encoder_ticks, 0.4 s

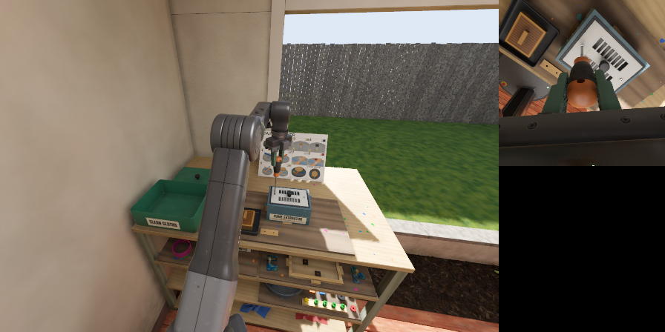R joints 39 50 37 0 93 -50, 530 -467 1149, -1 1 -100, 19 -98 -1, 31. Torso joints 512. Camera -87 -41 1577, 77 -37 -52, -43 -90 0
2494,2616,2474,2049,3107,1479,31,512

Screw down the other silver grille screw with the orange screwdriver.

2492,2609,2486,2047,3100,872,21,512
